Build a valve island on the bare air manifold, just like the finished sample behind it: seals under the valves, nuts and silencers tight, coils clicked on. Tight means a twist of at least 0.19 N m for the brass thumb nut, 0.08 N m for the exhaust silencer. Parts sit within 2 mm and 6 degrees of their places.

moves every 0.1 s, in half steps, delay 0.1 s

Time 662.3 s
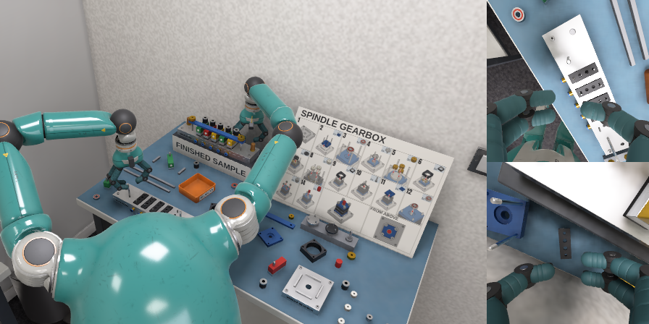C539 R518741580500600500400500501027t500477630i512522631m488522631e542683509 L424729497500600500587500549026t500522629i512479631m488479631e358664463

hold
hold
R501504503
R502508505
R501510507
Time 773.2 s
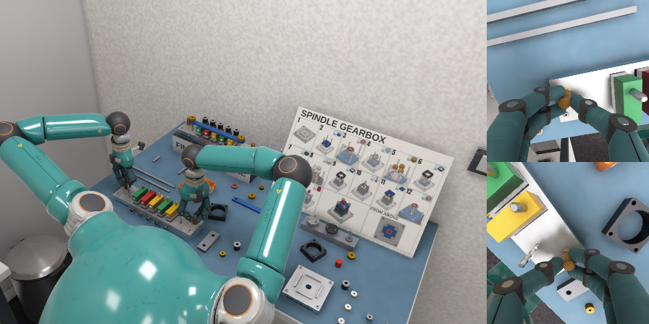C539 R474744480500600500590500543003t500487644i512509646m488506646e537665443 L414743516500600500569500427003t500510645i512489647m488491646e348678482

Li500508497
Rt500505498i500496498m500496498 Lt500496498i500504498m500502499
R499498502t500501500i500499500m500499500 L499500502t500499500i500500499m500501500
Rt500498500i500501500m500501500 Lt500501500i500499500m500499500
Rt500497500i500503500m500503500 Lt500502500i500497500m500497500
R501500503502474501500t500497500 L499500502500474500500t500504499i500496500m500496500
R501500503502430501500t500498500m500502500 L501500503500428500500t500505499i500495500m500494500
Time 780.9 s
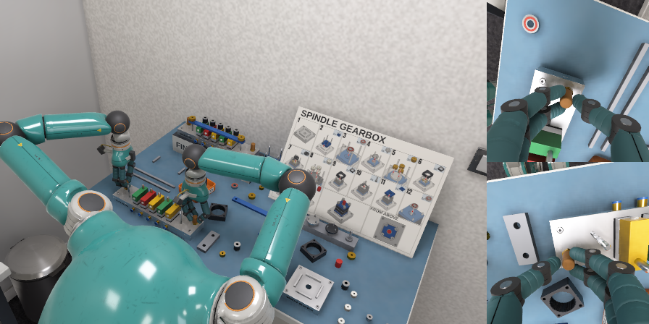C539 R475744480500600500424500565009t500483646i512510647m488508647e542678446 L414743517500600500535500594007t500514646i512489647m488491647e348678482

R501500498500614500500t500508497i500495498m500495497e496478494 L503500499502614501500t500488496i500511496m500505497
R499500497499614502500t500511496i500492497m500493496 L503500499500616500500t500488495i500512495m500507496
R498500499500614500500t500511495i500491496m500491495e492472493 L501500496500618500500t500489495
R498500499500614500500i500491496m500491496 L501500496501616498500i500512495m500507497
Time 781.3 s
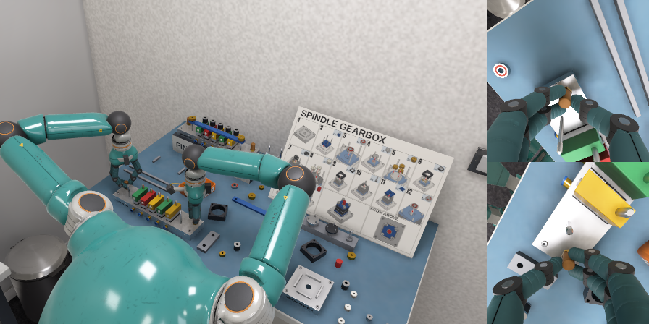C539 R474744480500600500497500600004t500487645i512509646m488507646e541674445 L415743517500600500594501535003t500510645i512489647m488491646e349679482

R497500501500614500500t500510496e488470493 L499500497501616498500
R497498501499614502500 L499500497500618500500
R497498501499612502500 L499500497502616501500
R497498501502588501500t500505498i500495498m500496498 L499500497500592500500t500495498i500506498m500504499
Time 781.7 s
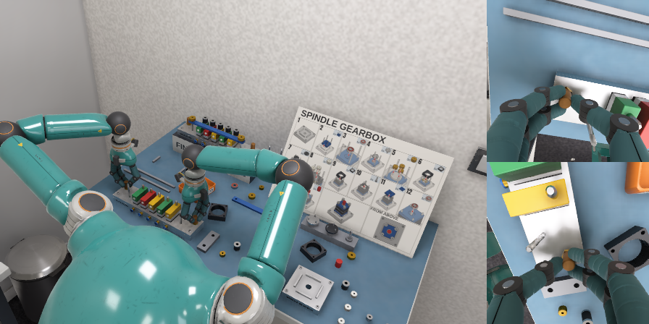C539 R474744480500600500573500568003t500487645i512508646m488507646e538668444 L414743516500600500587500451003t500510645i512489647m488491646e349678482

R499498502500544500500t500500499i500499500m500499500 L500500500500544500500t500501500i500501500m500501500
R499498502500512500500t500498500i500502500m500501500 L499500502500512500500t500502500i500499500m500499500
Rt500497500i500503500m500503500 Lt500503500i500497500m500497500
R499500502500474500500t500497500i500504500m500503500e500500500 L502500501500474500500t500503500i500496500m500496500
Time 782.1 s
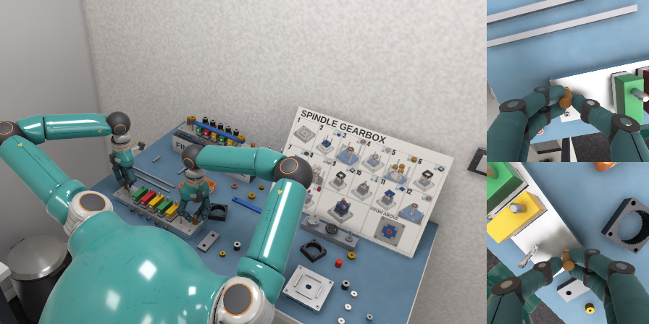C539 R474744480500600500590500544007t500485645i512510646m488508647e537666443 L414743516499600500569500427006t500513645i512488647m488490646e348678482

R501500503500430500500 L501500503500428500500t500503500i500496500m500496500
R502500501500398500500t500501500 L501500503500396500500m500497500e499506502
R503502499500386500500t500502500m500501499 L501500503498384499500
R501502498501386498500e509522506 L501500503498384499500
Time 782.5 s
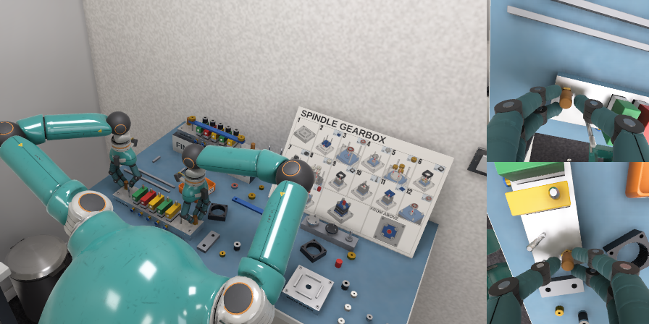C539 R474744480499600500544500590011t500484645i512513646m488511646e539671444 L415743516500600500599500486014t500516645i512484647m488486646e349679482

R500500500501386498500 L497500501500382500500t500501500m500499500
R500500500500386500500m500501500 L499500502500382500500i500500499m500499500
R502500501500388500500t500501500e507520505 L499500502500384500500
R502500501500386500500t500499501i500496500m500497501 L499500502499382502500t500495500i500506499m500504500
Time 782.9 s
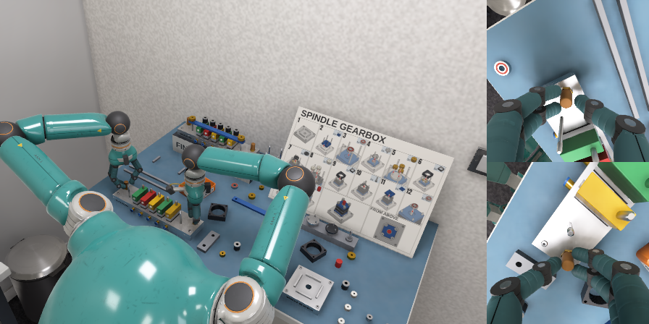C539 R474744480500600500462500593011t500484645i512513646m488512646e541676445 L414743517500600500574500567015t500517645i512484647m488485646e349678482

R500500500500386500500 L497500501499384502500t500495500i500505500
R502502501501412498500t500499500i500495500m500496500 L497502501498410499500t500495500m500504500
R502500501501456498500i500495500m500495500 L499500502500454500500t500501500i500505500m500505500
R501500498498514499500t500501500i500499500m500499500e499490497 L500500500500514500500t500501500i500499500e499508502
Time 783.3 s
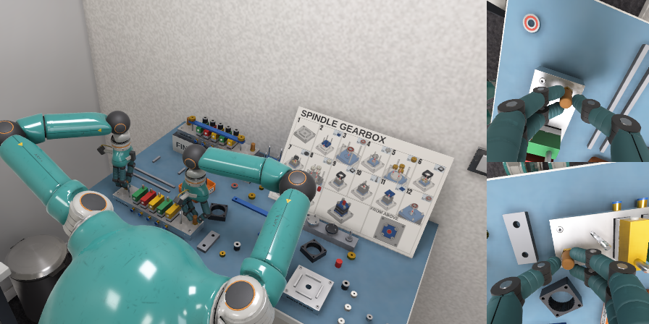C539 R475744480500600500416500554009t500483645i512510647m488508647e542679446 L414743517500600500521500598007t500513646i512489647m488489647e349677482

R501500498500570500500t500505499i500497498m500498499 L502500501500572500500t500497499i500501499m500501499
R501500498500602500500t500509497i500494497m500495497 L504500501500604500500t500492497i500505498m500503498
R501500498499612502500t500512495i500491496m500491496e496478494 L503500499500614500500t500488496i500509497m500506497
R500500500499614502500t500510496 L501500496501618498500t500489495i500510496m500508496
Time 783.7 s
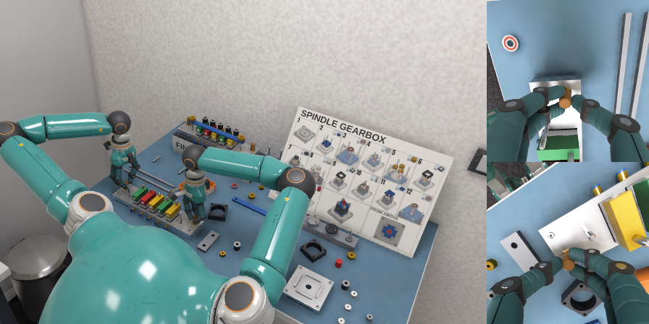C539 R475744480500600500465500594004t500487645i512509646m488508646e541675445 L414743517499600499577501564004t500511645i512489647m488490646e349679483

R498500499500614500500m500491496 L501500496501618498500
R498500499500614500500e490472494 L501500496502616501500i500510496m500508497
R497500501500614500500 L501500496502616501500
R497498501500614500500t500510496m500492497 L499500497501618498500
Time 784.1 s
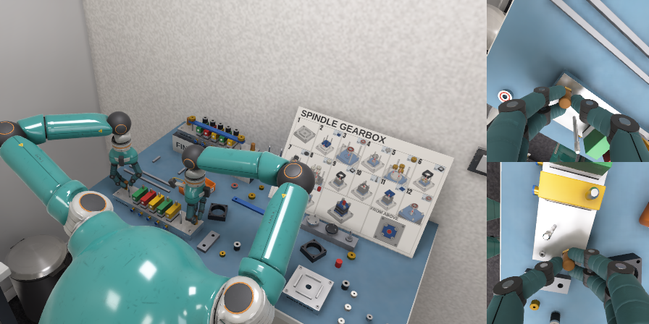C539 R474744480500600500538500592004t500487645i512508646m488507646e540671444 L415743516499600500600501493003t500511645i512489646m488491646e349678482

R497498501500614500500e488474493 L499500497500618500500
R497500501502588501500 L499500497500590500500
R497498501502544501500 L501500498500546500500
R499498502499512502500 Lt500492497i500508497m500506498
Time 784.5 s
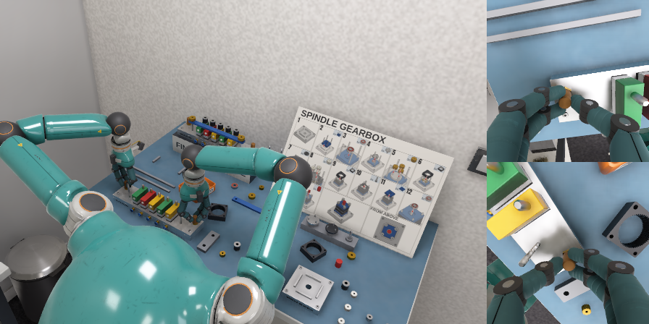C539 R474744480500600500590500544003t500487645i512508646m488508646e537666443 L414744516500600500569500428003t500511645i512489646m488491646e348678482

Lt500493497i500507497m500505498
Lt500492497i500508497m500506498
Rt500505498i500496498m500495498 L500500500t500496499i500504499m500503499
Rt500501500i500499500m500499500 Lt500500499i500501500m500501500
R501500503t500499500i500502500m500502500 L499500502t500501500i500499500m500499500
Rt500497500i500503500m500503500 Lt500503500i500497500m500497500
R501500503500474500500t500497500i500504500m500504500 L499500502500474500500t500503500i500496500m500496500
